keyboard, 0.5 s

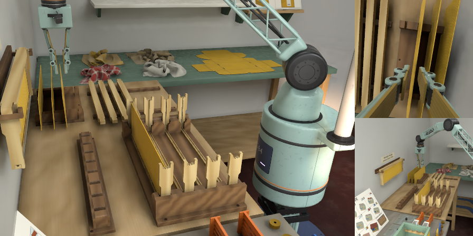R -455 440 1384, 0 100 -1, -95 0 -31, 22. Base. Camera 621, 2 42 91, 100 -4 0

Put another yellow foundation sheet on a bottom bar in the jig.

> f37
